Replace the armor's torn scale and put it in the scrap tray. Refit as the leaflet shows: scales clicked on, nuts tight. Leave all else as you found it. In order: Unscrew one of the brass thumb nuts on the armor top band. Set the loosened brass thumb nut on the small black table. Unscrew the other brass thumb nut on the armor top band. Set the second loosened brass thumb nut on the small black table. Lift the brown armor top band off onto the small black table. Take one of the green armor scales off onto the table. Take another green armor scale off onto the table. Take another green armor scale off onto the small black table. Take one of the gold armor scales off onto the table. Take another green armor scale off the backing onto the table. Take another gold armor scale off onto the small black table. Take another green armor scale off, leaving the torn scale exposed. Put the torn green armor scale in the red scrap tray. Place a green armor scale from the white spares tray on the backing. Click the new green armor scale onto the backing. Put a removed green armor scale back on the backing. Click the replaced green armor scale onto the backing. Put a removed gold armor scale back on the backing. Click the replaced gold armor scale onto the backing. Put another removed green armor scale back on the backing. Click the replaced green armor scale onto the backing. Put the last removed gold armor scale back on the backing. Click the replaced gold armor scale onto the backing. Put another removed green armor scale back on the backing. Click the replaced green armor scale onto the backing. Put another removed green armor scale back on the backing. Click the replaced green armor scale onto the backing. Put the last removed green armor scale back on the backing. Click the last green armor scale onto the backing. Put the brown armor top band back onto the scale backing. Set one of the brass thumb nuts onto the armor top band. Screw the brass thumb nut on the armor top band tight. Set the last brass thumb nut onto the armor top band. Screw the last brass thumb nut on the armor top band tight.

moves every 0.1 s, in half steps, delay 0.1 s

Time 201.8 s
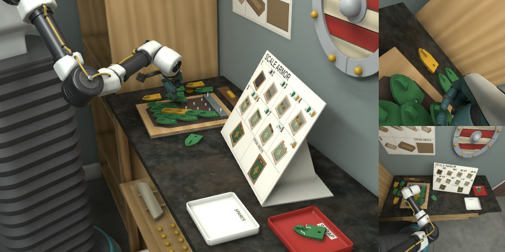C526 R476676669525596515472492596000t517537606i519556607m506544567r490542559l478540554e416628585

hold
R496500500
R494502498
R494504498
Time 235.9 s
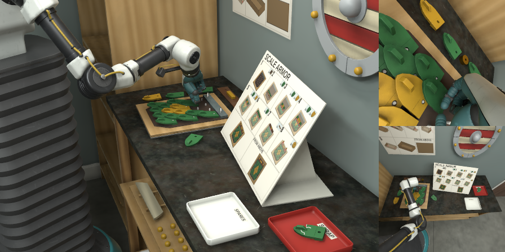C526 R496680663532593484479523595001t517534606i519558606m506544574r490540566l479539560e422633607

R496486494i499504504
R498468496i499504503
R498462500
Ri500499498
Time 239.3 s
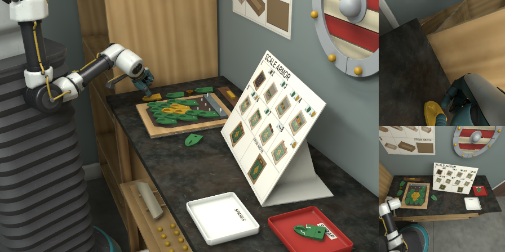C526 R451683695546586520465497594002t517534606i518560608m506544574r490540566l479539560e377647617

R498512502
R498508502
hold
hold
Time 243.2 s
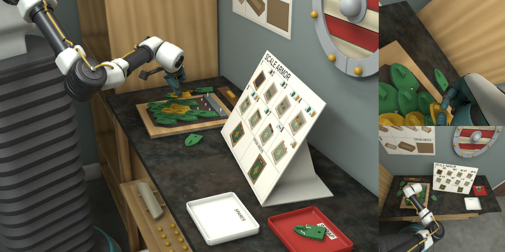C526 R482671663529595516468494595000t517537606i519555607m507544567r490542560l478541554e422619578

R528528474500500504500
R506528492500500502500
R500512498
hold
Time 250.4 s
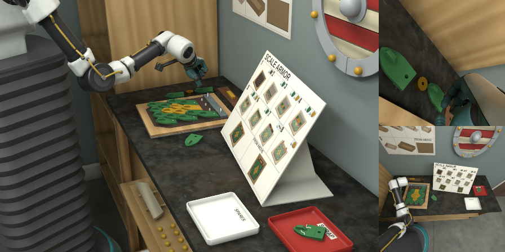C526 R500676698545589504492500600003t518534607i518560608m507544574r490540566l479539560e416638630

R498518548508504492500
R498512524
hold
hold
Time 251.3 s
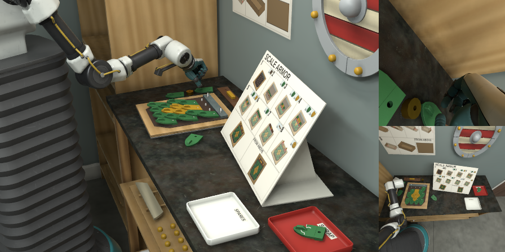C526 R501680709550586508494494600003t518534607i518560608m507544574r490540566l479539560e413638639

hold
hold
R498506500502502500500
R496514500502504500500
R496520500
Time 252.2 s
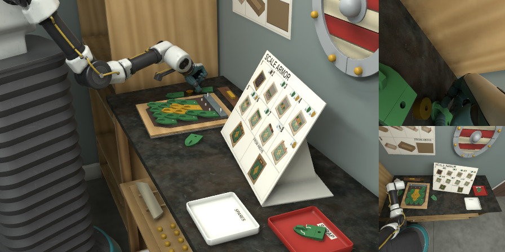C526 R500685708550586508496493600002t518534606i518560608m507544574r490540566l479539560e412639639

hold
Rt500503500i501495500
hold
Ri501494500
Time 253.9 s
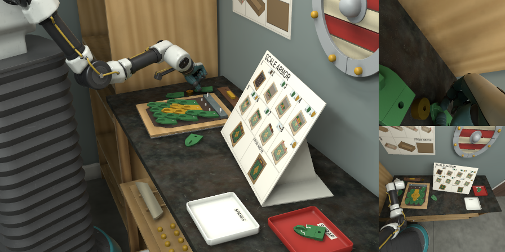C526 R500684708550586508496493600000t518536606i519555608m507544566r490540559l479540553e412639639

R498462500
R498464500
R498468500
R498480500
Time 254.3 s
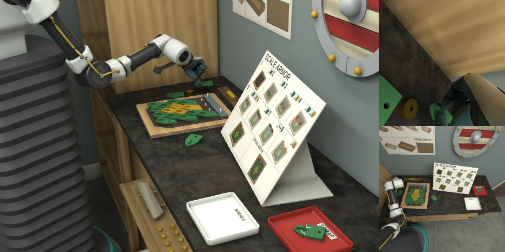C526 R500678708550586508496493600000t517537606i519555608m507544566r490542559l478541553e413639638

Rl500500501
hold
hold
R494486480500496504500
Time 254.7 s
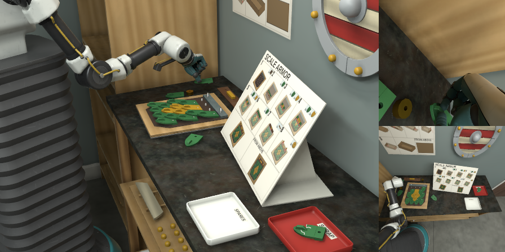C526 R500676708550586508496493600000t517537606i519555608m507544566r490542559l478541554e413638638

R488478456500492508500
R484474430500486512500i501497499
R480478416500482518500t501503499i501496499l501500499
R480480408498480520500t501504498i501496498m500501499r500500499
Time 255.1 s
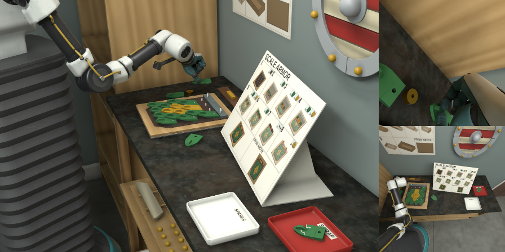C526 R498672699544589511490493599000t517537606i519555608m507544566r490542559l478541554e415639629

R480484404498480520500i501495498m500501498r499501498l500500498
R480492408498480520500t501505497i501495497m500500497
R480504418498482520500t501506497m500500498r500501498l500501498
R486518446498488514500m500500498
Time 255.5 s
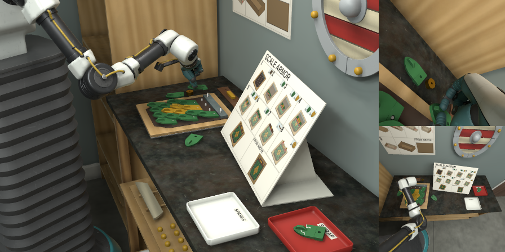C526 R493671678528595515476492597000t518537606i520554608m507544564r490543557l478541552e424631602

R492530474i500494497r500500498
R496524494500498502500t501504498i500496498
R498514500t501503499i500498499m500500501r499500500
Rm500500502r500500502l500499502
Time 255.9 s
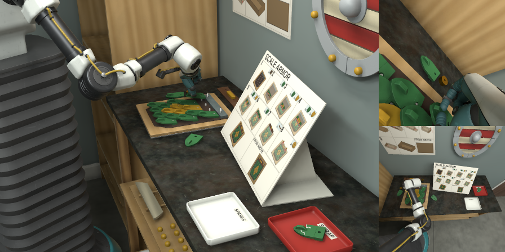C526 R492676675525596515474491596000t518537606i519554608m507545563r490543556l478542551e424630600

Rt500503499m500500503r500499502
Rr500499502
hold
hold
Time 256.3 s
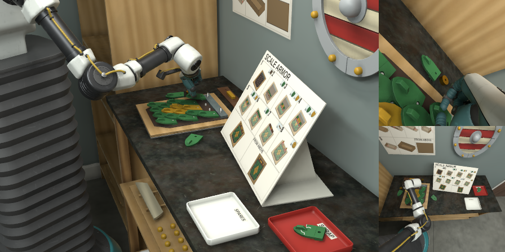C526 R493676674525596515474491596000t518536606i519555608m507545566r490542558l478541553e424630600

hold
R500498500
R500500500
R500500500
R498500502
R498500502
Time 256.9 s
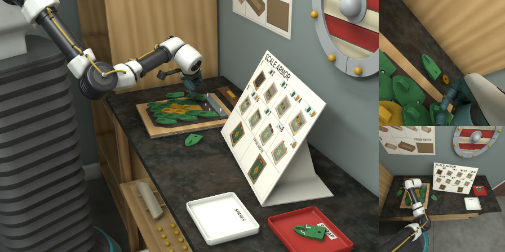C526 R493677674525596515474491596000t518536606i519555608m507545566r490542559l478541553e424630601

R498502500
hold
R498500500
R500500500
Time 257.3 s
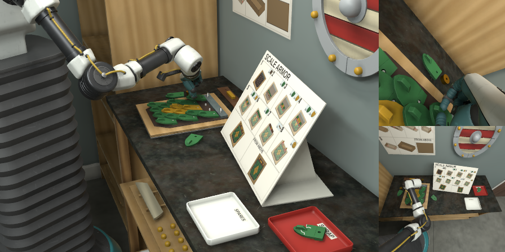C526 R493677674525596515474491596000t518536606i519555608m507545566r490542559l478541553e424630601

R498500502
R496500502t501504498m500499501r500500501l501500501
R498500502i501496498l501500500
R500500502
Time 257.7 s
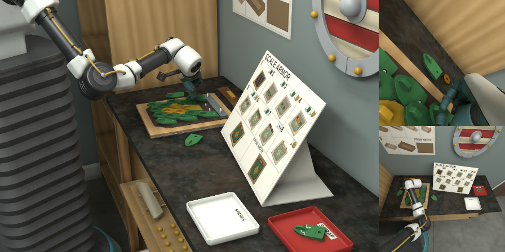C526 R493678674525596515474491596000t518536606i519555608m507544566r490542559l478541553e424630601

Ri500497499
R500500500i500496498
Rt500505498m500501499r500500499
R500500500i501495498m500501498r500501498l500500499
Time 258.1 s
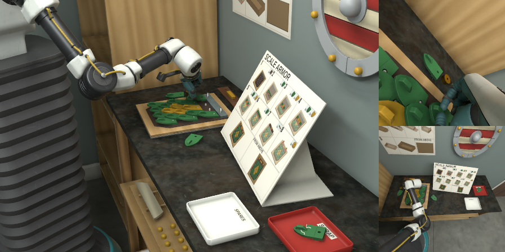C526 R493678674525596515474491596000t518536606i519555608m507544567r490542559l479541553e424631601

Rt500506497i501494497l500501498
Rm500500498r500501498
Rt501507497m500500498r500501498
R500496502
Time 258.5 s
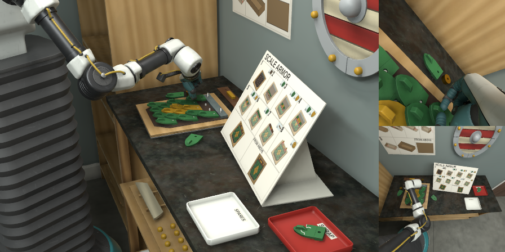C526 R493678674525596515474491596000t518536606i519555608m507545564r490543557l478542552e424631601

R500488502i501493497
R500486502
Rt500505498i501495498
Rt500503498i501497498m500500501r500500501
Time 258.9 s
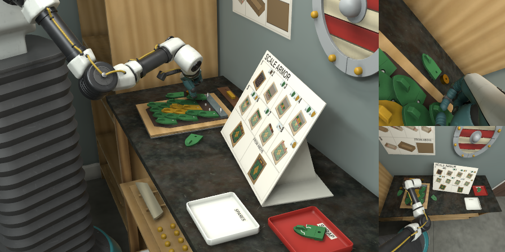C526 R493677674525596515474492596000t518536606i519555609m507545563r490543556l478542551e424630601

Rm500500502r500499502l501499501
Rm500500503l501499502
Rr500499502
R496496502500500504500
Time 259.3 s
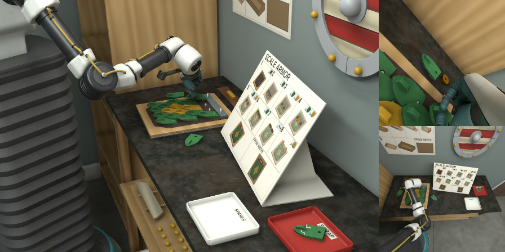C526 R493677674525596515474491596000t518536606i519555608m507544565r490542558l479541553e424630601

R494496504498500506500
R494498502
R496502502
R498502500
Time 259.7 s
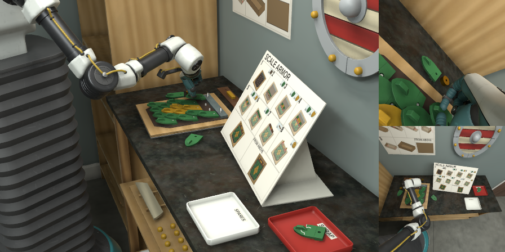C526 R492677675522596514474492596000t518536606i519555608m507545566r490542559l479541553e424630602

R498500500
R498500500
R498502500
hold
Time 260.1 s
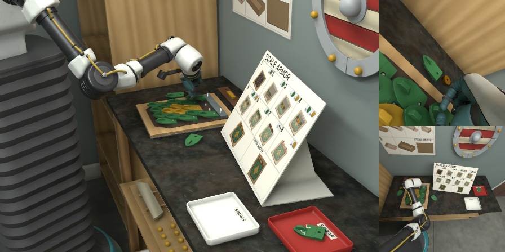C526 R492678675522596514474492596000t518536606i519555608m507545566r490542559l479541553e424630602

R500500500
R498500502
R496500502
hold
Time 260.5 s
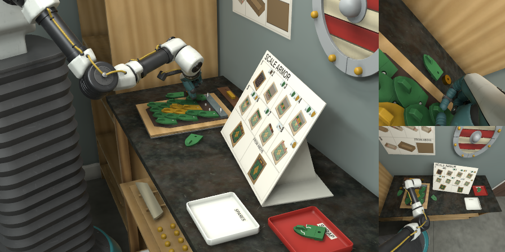C526 R492678675522596514474492596000t518536606i519555608m507545566r490542559l479541553e424631602

R498498502
R500498502
R498500500
hold
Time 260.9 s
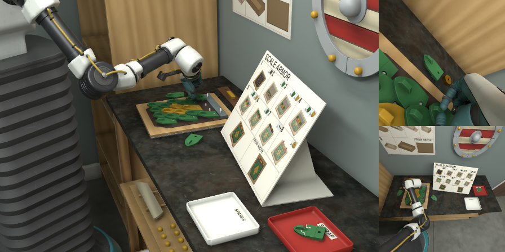C526 R492679675522596514474492596000t518536606i519555608m507545566r490542559l479541553e424631603

Rl500500501
Rt501504499i500496498
Rr500500499l500500499
Rt501505498i500495498m500500499r500501498
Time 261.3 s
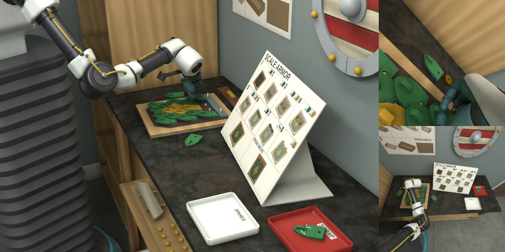C526 R492679675522596514474492596000t518536606i519555608m507545566r490542559l478541554e424631602

R498494502t501506497i501494497m500500498l500501498
R498488502t501507497i501493497m500500497r500501498
R498486502t501506497i501494497l500501499
R498490500t501504498i501496498
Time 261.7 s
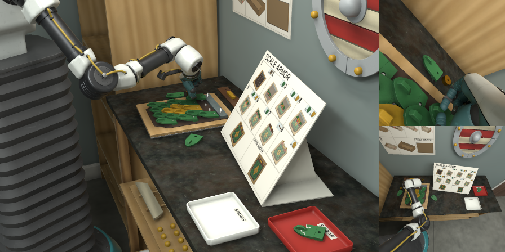C526 R492678675522596514474492596000t518536606i519555608m507545564r490543557l478542552e424631602

Rt501503499i501497499m500500501r500500501l501499501
Rm499500502r500499502
Ri500497498m499500503l501499502
R500496502500500502500
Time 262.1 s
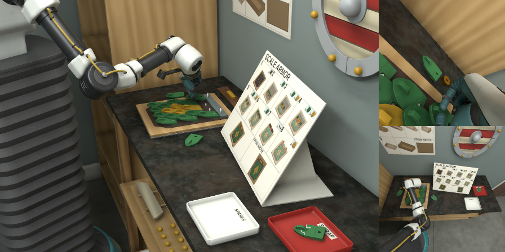C526 R492677675522596514474492596000t518536606i519555609m506545565r490542558l479541552e424630602

R502496500496498514500
R504494500494498524500
R504492502496498520500
Rr500500501
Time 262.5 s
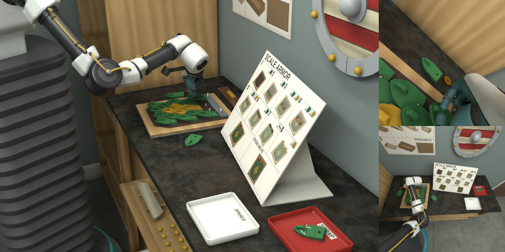C526 R493677675510599512474491596000t518536606i519555608m506544566r490542559l479541553e428629606

hold
Rm500500501
hold
R496496500500498492500
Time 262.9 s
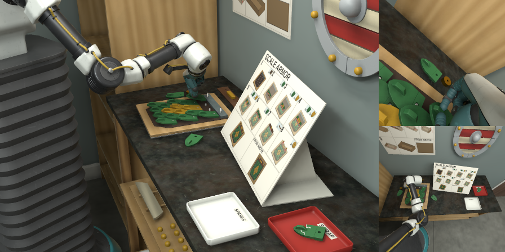C526 R493677675510599512474491596000t518536606i519555608m506544566r490542560l479541554e428629607

R494496498500496480500
R492496498502494476500
hold
hold
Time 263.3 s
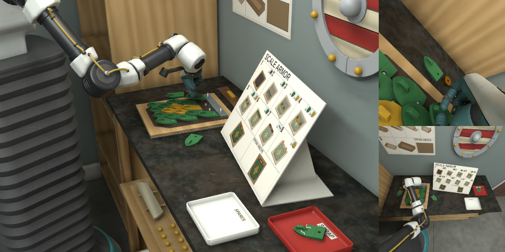C526 R492676674521597513470493595000t518536606i519555608m506544567r490542560l479541554e426630603

hold
hold
hold
hold
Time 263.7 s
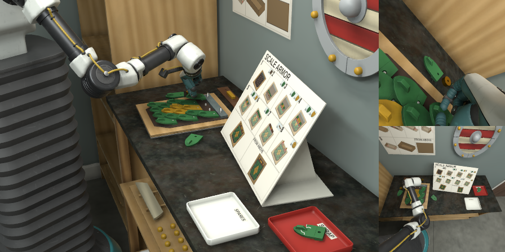C526 R492676674521597513470493595000t518536606i519555608m506544567r490542560l479541554e425630603

R498496502
hold
R498498502
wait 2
R498498498
R498500498
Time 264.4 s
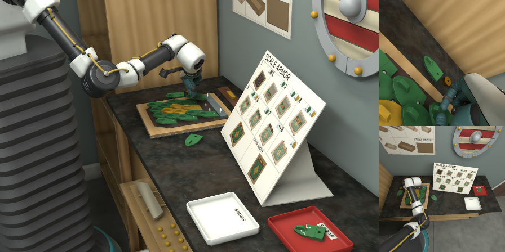C526 R492677675521597513470493595000t518536606i519555608m506544567r490542560l479541554e425630603

R498500498
R498500500
R498502500
hold
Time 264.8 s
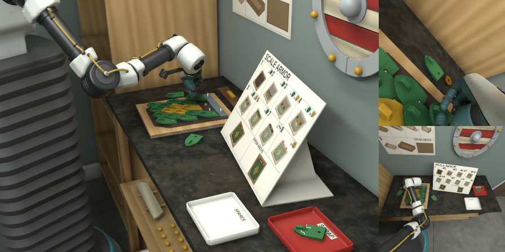C526 R493677674521597513470493595000t518536606i519555608m506544567r490542560l479541554e425630603

R498500500
R498500500
R500500500
R500500500
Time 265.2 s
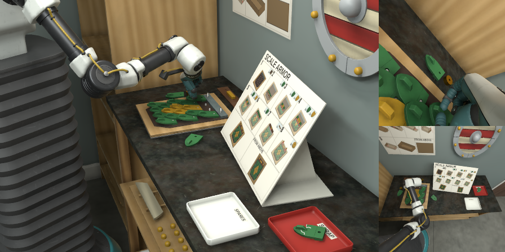C526 R493678674521597513470493595000t518536606i519555608m506544567r490542560l479541554e425630603

R498500502
R494500502
R496498502
R500498502
